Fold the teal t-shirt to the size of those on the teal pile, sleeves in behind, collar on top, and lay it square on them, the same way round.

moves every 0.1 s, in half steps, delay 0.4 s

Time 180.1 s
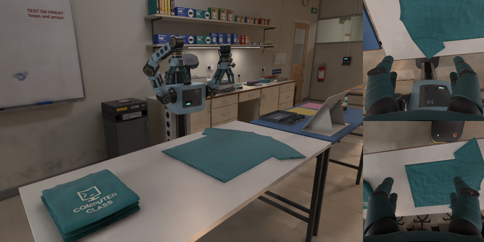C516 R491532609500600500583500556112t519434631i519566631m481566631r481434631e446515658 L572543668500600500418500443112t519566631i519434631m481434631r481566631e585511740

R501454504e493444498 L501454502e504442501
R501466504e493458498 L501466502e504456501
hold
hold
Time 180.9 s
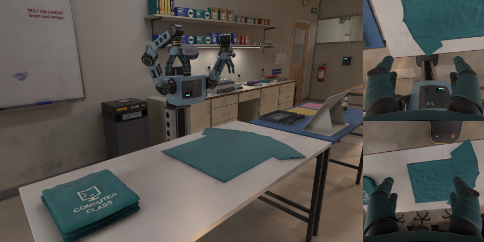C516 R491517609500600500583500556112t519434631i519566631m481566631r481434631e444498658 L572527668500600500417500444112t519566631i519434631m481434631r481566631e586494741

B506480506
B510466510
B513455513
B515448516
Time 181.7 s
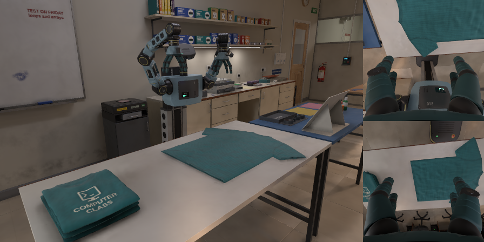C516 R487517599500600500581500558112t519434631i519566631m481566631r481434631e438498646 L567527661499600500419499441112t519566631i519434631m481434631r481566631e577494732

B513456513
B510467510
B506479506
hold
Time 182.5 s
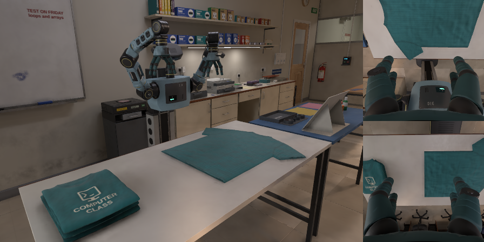C516 R473517565500600501576499565112t519434631i519566631m481566631r481434631e422498610 L547527633500600501424500435112t519566631i519434631m481434631r481566631e553494708

hold
hold
hold
hold
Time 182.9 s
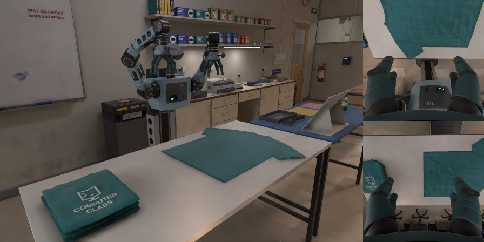C516 R474517567500600500576500565112t519434631i519566631m481566631r481434631e422498610 L548527635500600500424500435112t519566631i519434631m481434631r481566631e553494708

hold
hold
R499502503t500501500i500499500m500499500r500501500 L501502502t500499500i500501500m500501500r500499500
R499510504500496500500t500503501i500496502m500496502r500504502 L504510505500494500500t500497501i500505502m500505502r500495502
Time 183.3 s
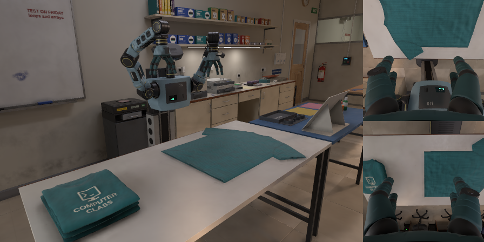C516 R473517566500600500576500565112t519434631i519566631m481566631r481434631e421498609 L548527634500600500424500435112t519566631i519434631m481434631r481566631e553494707

R501520508500490500500t500507502i500489503m500489503r500511503 L507520510500490500500t500493502i500511503m500511503r500489503e517506507
R501530510500484500500t500502501i500496501m500496501r500504501 L511528513500484500500t500497501i500504501m500504501r500496501e529512512
R502538512500480500500t500508502i500488503m500488503r500512503 L513536515500482500500t500492502i500512503m500512503r500488503e538516513
R502546512500478500500t500499499i500502499m500502499r500498499 L514542517500478500500t500499500i500501500m500501500r500499500e535516518
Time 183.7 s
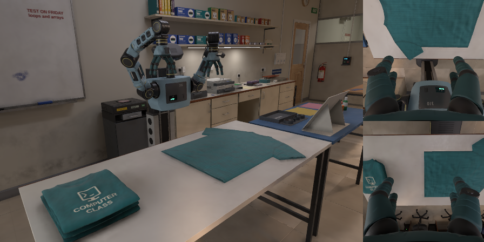C516 R473517566500600500576500565112t519434631i519566631m481566631r481434631e421498609 L548527634500600500424500435112t519566631i519434631m481434631r481566631e553494707

R502550512500476500500t500507501i500490502m500490502r500510502 L517548520500474500500t500491501i500513502m500513502r500487502
R500556515500474500500t500499498i500504497m500504497r500496497 L515552522500472500500t500501498i500496497m500496497r500504497e531516524
R500560515500472500500t500501498i500503497m500503497r500497497 L516556524500470500500t500501498i500496497m500496497r500504497e537520524
R500566515499470498500t500500498i500504497m500504497r500496497 L516560524500468500500t500502498i500495497m500495497r500505497e543526522
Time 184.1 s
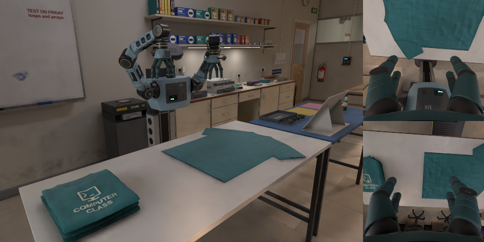C516 R474522567500600500570500571099t519441633i519556634m481556634r481444634e419499609 L549532635500600500430500429099t519559633i519444634m481444634r481556634e556495709

R500568515499468498500t500503499i500500498m500500498r500500498 L518564524500468500500t500496501i500505501m500505501r500495501e545530523
R501572516500466500500t500502500i500499500m500499500r500501500 L517566526500466500500t500497499i500502499m500502499r500498499e539526525
R501574516500464500500t500508501i500488502m500488502r500512502 L515570529500464500500t500494501i500509501m500509501r500491501e538526526
R501578516500462500500t500502500i500496500m500496500r500504500 L514572531500462500500t500499499i500500499m500500499r500500499e536528528
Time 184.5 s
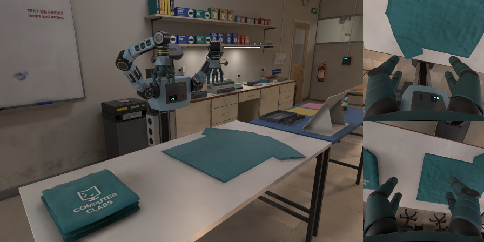C516 R474531569500600500560500580099t519442631i519557632m481557632r481443632e414502607 L552540638500600500441500419098t519558632i519444632m481444632r481557632e562498713

R501582516500462500500t500506501i500492501m500492501r500508501 L515576533500460500500t500495501i500507501m500507501r500493501e541536525
R500584515500462500500t500500499i500500499m500500499r500500499 L513578534500460500500t500487500i500518500m500518500r500482500e538534526
R502586514500460500500t500505500i500495500m500495500r500505500 L511580534500458500500t500499500i500502500m500502500r500498500
R500588515500460500500t500513500i500482500m500482500r500518500 L509580535500458500500t500492499i500513499m500513499r500487499
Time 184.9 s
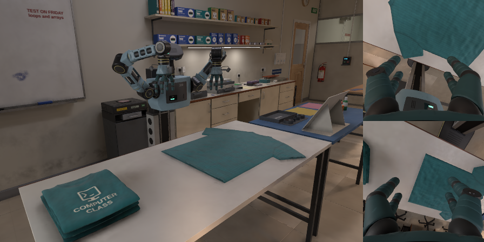C516 R474543571500600500544500590089t519448632i519553632m481553632r481447632e409506605 L555551642500600500458500409088t519553632i519448632m481448632r481552632e568502716

R500590515500458500500t500501500i500501499m500501499r500499499 L507582536500458500500t500503499i500494498m500494498r500506498e529534524
R500590515499458498500t500505500i500494500m500494500r500506500 L505582536500456500500e528536523
R500590515499458498500t500497500i500505499m500505499r500495499 L503584537500456500500t500502500i500494499m500494499r500506499e528536521
R500592515500458500500 L503584537500456500500e529540518
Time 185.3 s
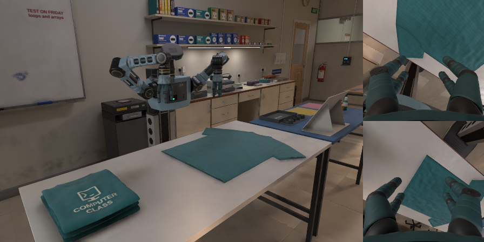C516 R474556572500600500524500597081t519451631i519548632m481548632r481452632e405512602 L557563647500600500479500402073t519546632i519457633m481457633r481543633e574507721

R500592513500458500500t500500499i500501499m500501499r500499499 L501584535500456500500t500500499i500501500m500501500r500499500e528538516
R500592513500458500500t500504500i500494500m500494500r500506500 L499584536500456500500t500496500i500508500m500508500r500492500e528540514
R499592511500458500500t500503500i500497500m500497500r500503500 L498582534500456500500i500504500m500504500r500496500e527546512
R499590511499458498500t500506500i500490500m500490500r500510500 L496582533500458500500t500494500i500508500m500508500r500492500e526548510
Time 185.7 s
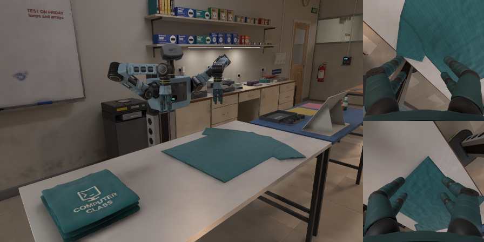C516 R475571574500600500502500600071t519456632i519544632m481544632r481456632e402518599 L558577652500600500502500400076t519547631i519454631m481454631r481546631e578512725

R499588511499460498500t500502500i500499500m500499500r500501500 L494582533500458500500t500488500i500516499m500516499r500484499e528554508
R499586509499462498500t500504499i500493499m500493499r500507499 L493580532500464500500t500498500i500504500m500504500r500496500e528554508
R499586509500464500500t500501500i500499500m500499500r500501500 L491578532500470500500t500493499i500509499m500509499r500491499e526558509
R499584509500468500500i500501500m500501500r500499500 L489576533500476500500t500502500i500494500m500494500r500506500e523558507
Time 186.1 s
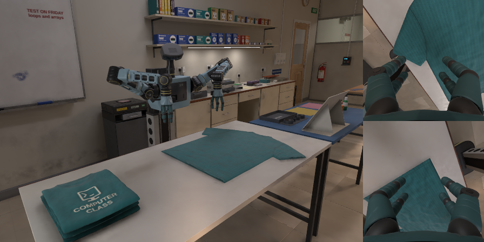C516 R475584575499600500482500598067t519458631i519541632m481541632r481459632e401523596 L558588656500600500523500403069t519544631i519459631m481459631r481542631e583518728

R499582509500474500500t500501500i500499500m500499500r500501500 L488572533500478500500t500499500i500496500m500496500r500504500e520558510
R498578507500478500500t500502500i500499500m500499500r500501500 L486570534500480500500e518554509
R496574508499480498500t500504500i500497500m500497500r500503500 L484568535499482498500t500498500i500500501m500500501r500499500e516554512
R496570508499482498500t500505499i500493499m500493499r500507499 L484564535499484498500i500501500m500501500r500499500e511550509
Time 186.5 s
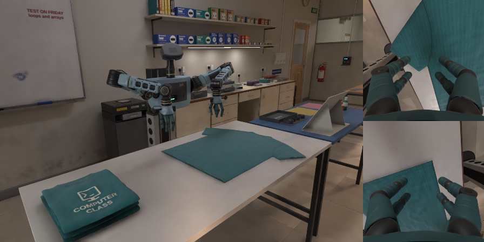C516 R475599577500600500459500591058t519462631i519536631m481536631r481464631e402527593 L557603662500600500544500410052t519536631i519468631m481468631r481532631e587526729

R498568507499482498500t500504500i500497500m500497500r500503500 L484562535500486500500t500499500i500501500m500501500e511552513
R499564504500484500500t500506500i500491499m500491499r500509499 L483556533500486500500t500495499i500508499m500508499r500492499e507546510
R499560504500486500500t500503500i500498500m500498500r500502500 L484552530500486500500t500496500i500504500m500504500r500496500e509544514
R499554504500486500500t500504499i500493499m500493499r500507499 L484548528500488500500t500493499i500511498m500511498r500489498
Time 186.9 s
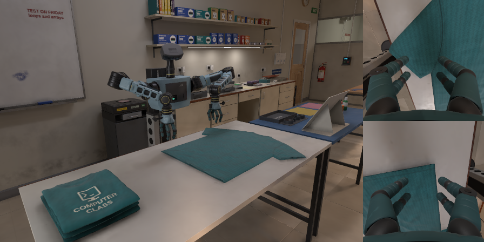C516 R475611577500600500449500586056t519463631i519536631m481536631r481464631e404530591 L555612666500600500553500415056t519536631i519464631m481464631r481536631e590535731

R497550503500488500500t500501500i500499500m500499500r500501500 L485546526500488500500t500497500i500502500m500502500r500498500
R497544503499488498500t500504500i500494499m500494499r500506499 L486540523500490500500t500496499i500507499m500507499r500493499e502532506
R499538503499490498500t500500501i500502501m500502501r500498501 L488534521500492500500t500500501i500498501m500498501r500502501e502526506
R499524503 L492522515500494500500
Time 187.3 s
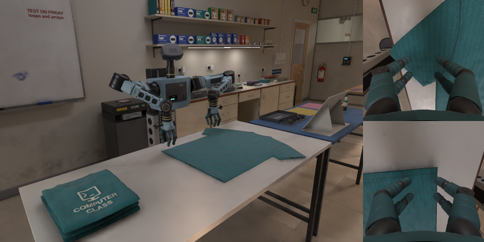C516 R475622578500600500441500580043t519470631i519529631m481529631r481471631e407532588 L553623672500600500560500420046t519531631i519469631m481469631r481531631e591543732

R499512503 L495512510
hold
hold
hold
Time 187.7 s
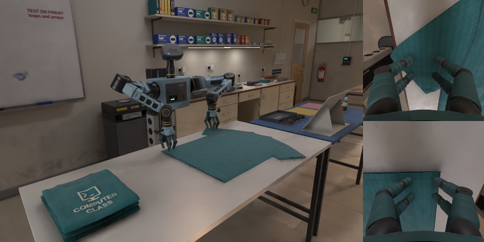C516 R474629578500600500436500577038t519472631i519527631m481527631r481473631e410533587 L551629675500600500564500423039t519528631i519473631m481473631r481527630e592548734

hold
hold
hold
R499498503
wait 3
R501500502 L498502501
R501502502 L498504501
R500504500 L500506500
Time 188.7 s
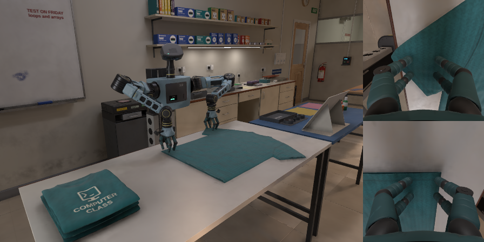C516 R474630578500600500435500576042t519471631i519529631m481529631r481471631e410534586 L550630676500600500565500424042t519529631i519471631m481471631r481529631e592549734

R498504501 L501506502
R498504501 L501506502
R499504503
R499504503 L498504501
R499504503 L498504501
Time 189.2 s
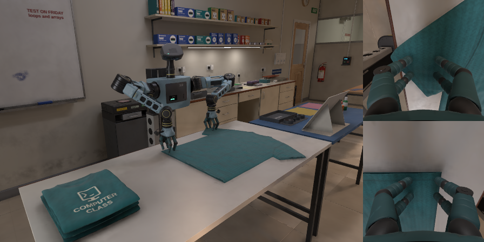C516 R475631578500600500435500576042t519471631i519529631m481529631r481471631e411534586 L550631675500600500565500424042t519529631i519471631m481471631r481529631e592549733

R499504503 L498506501
R499504503 L499506503
R499504503 L501506502
L501504502
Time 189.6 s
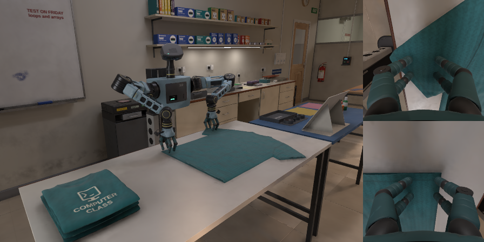C516 R474632578500600500435500576042t519471631i519529631m481529631r481471631e411534586 L550632675500600500565500424042t519529631i519471631m481471631r481529631e592549733

hold
hold
hold
R500500500 L499500503
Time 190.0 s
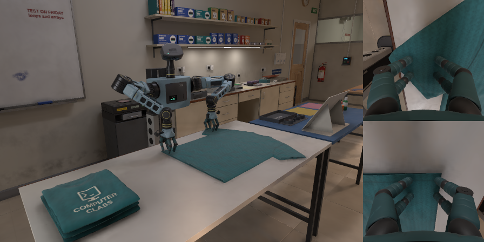C516 R474632579500600500435500576042t519471631i519529631m481529631r481471631e411534586 L550633675500600500565500424042t519529631i519471631m481471631r481529631e592550733

R500502500 L499502503
R500504500 L499504503
R499506503 L498506501
R499506503 L498506501
R499506503
R498506501
hold
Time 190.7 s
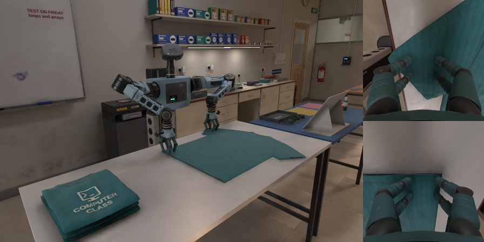C516 R474633578500600500435500576042t519471631i519529631m481529631r481471631e412534586 L551633676500600500565500424042t519529631i519471631m481471631r481529631e592550733

hold
hold
hold
hold
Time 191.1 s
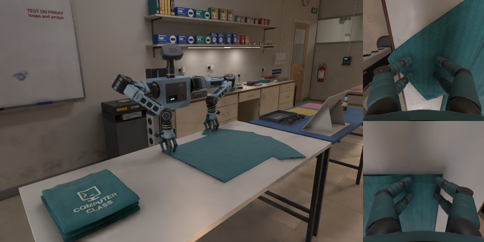C516 R474634578501600500435500576042t519471631i519529631m481529631r481471631e412534585 L550634675500600500565500424042t519529631i519471631m481471631r481529631e592550732

hold
Ri500500499m500500499r500500499
hold
Lm500499500
Li500499500
Lr500500501
Rm500500501
Rt500499500i500500501r500500501 L499502503
Lt500501499
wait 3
Lt500500501
hold
Lr500500499
hold
Rm500500499
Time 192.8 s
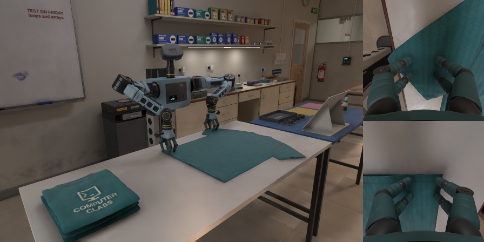C516 R474634578501600500435500576042t519471631i519529631m481529631r481471631e412534585 L550634676500600500565500424042t519529631i519471631m481471631r481529632e592550733

hold
Lt500499500
hold
Rm500500501
Rt500502500i500496499m500497500r500504499 L500502500t500498500i500503500m500503500r500497500
R500504500t500507498i500488497m500489498r500512497 Lt500492498i500511498m500511498r500489498
Rt500515496i500477493m500479494r500523493 L501504497t500485496i500522494m500522494r500479494
R501504497t500522493i500468487m500469487r500532487 L501504497t500478493i500532487m500532487r500469488
R501502497t500520493i500472487m500472487r500529487 L501502497t500481494i500528488m500527488r500473489
R501500497t500512497i500485494m500484494r500515494 L501500497t500489497i500514495m500514495r500486495
R502500499t500507499i500493498m500489496r500511497 L503500497t500495500i500506499m500509498r500491498
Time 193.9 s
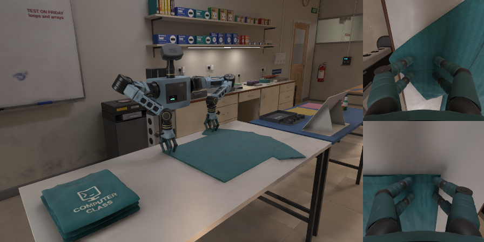C516 R475634578501600500435500576032t519475630i519523630m481524630r481476630e412534585 L551634675500600500565500424033t519525630i519476630m481476630r481524630e592550733

R501502497t500501501i500501502m500497500r500502501 L503502497t500500501i500498502m500501501r500499501
R503506497t500491505i500516507m500511505r500488506 Lt500505503i500490505m500493504r500506504
R503506497t500490505i500518508m500513506r500485506 L503504497t500508503i500487505m500489504r500510504
R503506497t500495503i500506504m500504503r500495503 Lt500506503i500491504m500492504r500507504
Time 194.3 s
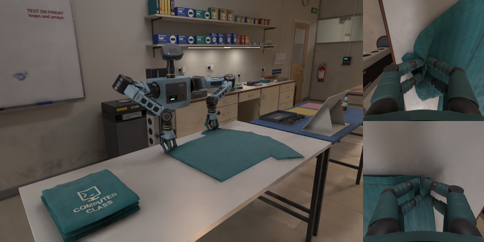C516 R475634578500600500435500576000t519489627i519505624m481509626r481492626e413534585 L551634675500600500565500424000t519511627i519495625m481492626r481509626e592550732

Rt500502500i500495499m500494499r500505499 L505504496t500505503i500493503m500493503r500507503
R503508495t500509496i500485494m500485494r500515494 L505506494t500501501i500500501m500500501r500500501
Rt500513495i500479491m500479491r500521491 L505506494t500493498i500512496m500512496r500488496
R503504497t500516493i500476487m500476487r500524487 Lt500485493i500524488m500525488r500476488
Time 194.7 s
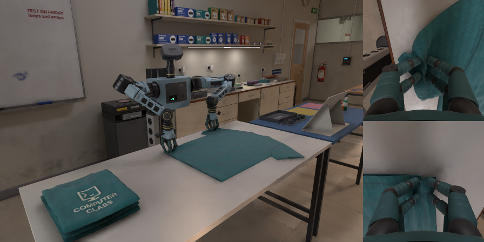C516 R476634577500600500435501576014t519484630i519515630m481516631r481485630e414534585 L551634674500600500565500424011t519514629i519487629m481487629r481513629e592550732

R501502497500500500500 L503504497t500480490i500531482m500531482r500470482
R503502497t500516492i500475485m500473484r500526484 Lt500483491i500526484m500528483r500473483
Rt500517492i500474484m500472483r500527483 L503502497
R503504497t500517491i500474483 L503502497
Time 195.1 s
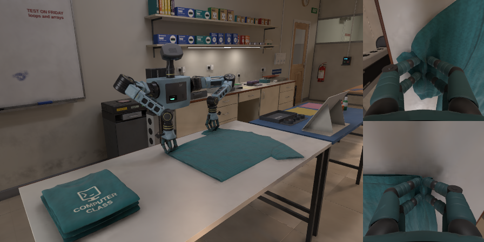C516 R476634577500600500435500576001t519490628i519507628m481509628r481492628e415534584 L552634673500600500565500424005t519511629i519490629m481490629r481509629e592550731

R503504497 L503504497m500528482
R503504497m500472482r500527482 L503504497t500483491i500525483r500472482
hold
L502504499
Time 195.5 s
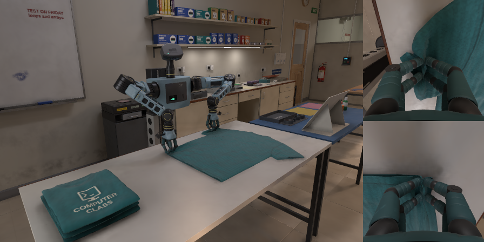C516 R476634576500600500435500576000t519490628i519507628m481509629r481493628e415534584 L552634673500600500565500424000t519509628i519494628m481492628r481508628e592550731

Li500526483
hold
hold
hold
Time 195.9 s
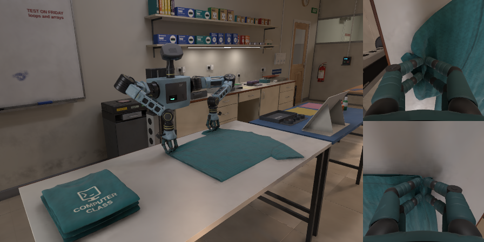C516 R477634576500600500435500576000t519490628i519507628m481509629r481493628e416534584 L553634673500600500565500424000t519508628i519494628m481492628r481508628e592550731

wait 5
R500500500 L502496499
R501496497 L503484497
R501492497 L505474494
R501488497 L505464494
R501484497 L506460494
R501482497 L510456491
R503482497 L513454488
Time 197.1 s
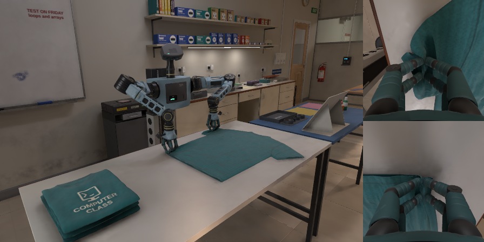C516 R477634575500600500435500576000t519490628i519507628m481509629r481493628e416534584 L553633672500600500565500424000t518508628i519495628m481492628r481508628e592550731

R503482497 L514454485
R505480494 L515452483
R506480494 L519450479
R508478491 L521448474
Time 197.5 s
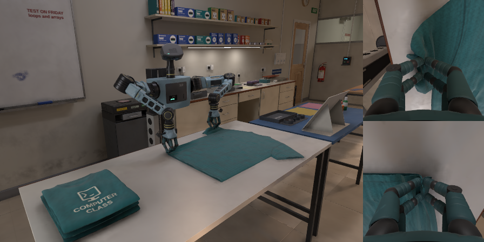C516 R477632575500600500435500576000t519490628i519507628m481509629r481493628e415533585 L554628671500600500565500424000t518508628i519495628m481492628r481508628e592548733

R508478491 L524448471e499476490
R510478491 L528450468e498474486
R509480489 L531450465
R510480486 L534452462
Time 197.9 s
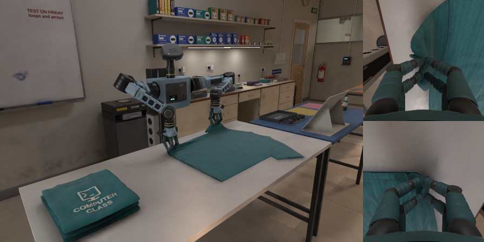C516 R478629574500600500435500576000t519490628i519507628m481509629r481493628e415533585 L557620668500600500565500424000t518508628i519495628m481492628r481508628e592546733

R510480486 L535454459
R512482486 L539458456
R514482485 L542462453
R514484483 L543468451
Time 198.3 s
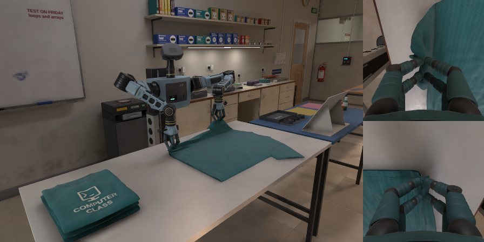C516 R480626572500600500435500576000t519490628i519507628m481509629r481493628e415531585 L562612662500600500565500424000t518508628i519495628m481492628r481508628e591542731

R514486483 L545472450
R514488483 L546478448
R515490483 L548482445
R515492481 L549488444
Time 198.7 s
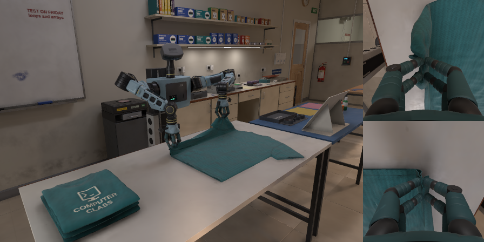C516 R482623569500600500435500576000t519490628i519507628m481509629r481493628e417531585 L568605655500600501565501424000t518508628i519495628m481492628r481508628e591539728

R515494483 L549494444e495494451
R515496483 L548500447e494494454
R515498483 L546506448
R515500483 L545512450
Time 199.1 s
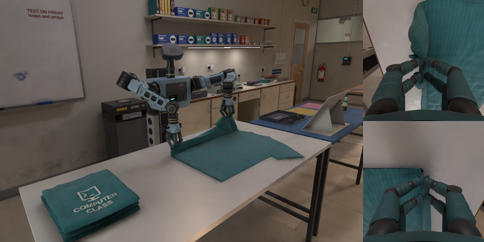C516 R484621566500600500435500576000t519490628i519507628m481509629r481493628e419530585 L575602647500600501565501424000t518508628i519495628m481492628r481508628e591538722

R514502483 L545516450
R514504483 L544522453
R512506486 L540526456
R512508486 L537532459
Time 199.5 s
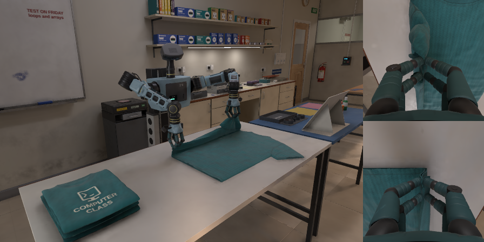C516 R487621564500600500435500576000t519490628i519507628m481509629r481493628e422530584 L582602639499600501565501424000t518508628i519495628m481492628r481508628e590537714

R511510488 L533536460
R509512489 L533538464
R509512489 L530540468
R508514491 L526542471
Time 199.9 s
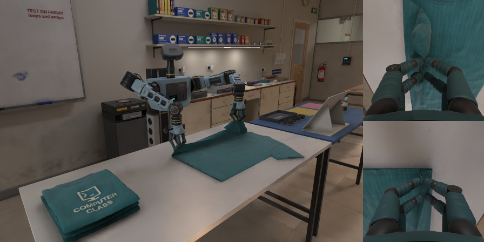C516 R489622560500600500435500576000t519490628i519507628m481509629r481493628e425530583 L590605630499600501565501424000t518508628i519495628m481492628r481508628e589539707

R506512492 L523544474
R506512494 L520544477
R505514494 L519544481
R505514494 L516542484
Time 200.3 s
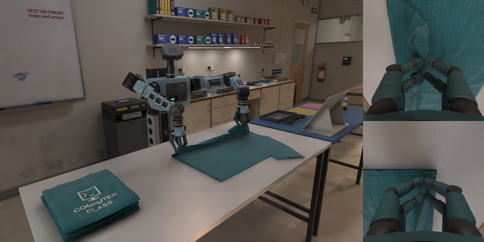C516 R491623558500600500435500576000t519490628i519507628m481509629r481493628e428531583 L595611625499600501565501424000t518508628i519495628m481492629r481508628e587543700

R503514497 L513540488
R503512497 L509538489
R502512499 L508536491
R502510499 L506534494
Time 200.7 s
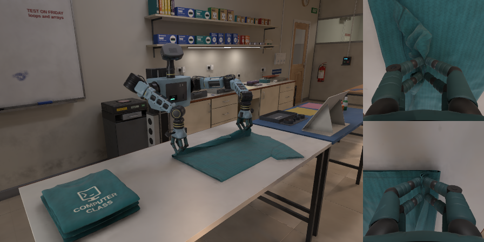C516 R492626557500600500435500576000t519490628i519507628m481509629r481493628e430533582 L599619620499600501565501424000t518508628i519495628m481492628r481508628e586547694

R500510500 L505532496
hold
L500512500
L500504500497500499500
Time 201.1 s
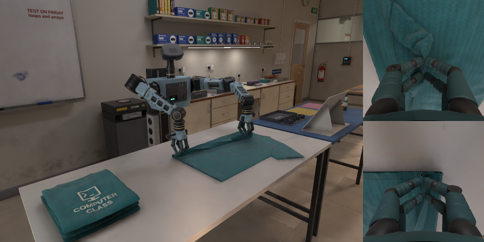C516 R493628556500600500435500576000t519490628i519507628m481509629r481493628e431534582 L600625618500600501565501424000t518508628i519495628m481492628r481508628e584551691

L499500503
hold
hold
hold
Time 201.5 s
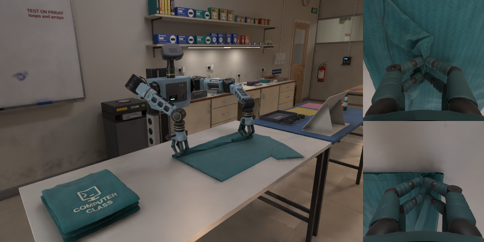C516 R493629556500600500435500576000t519490628i519507628m481509629r481493628e432534581 L601628617500600500565501424000t518508628i519495628m481492628r481508628e584553690

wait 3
L499498504
hold
hold
L499498503
hold
hold
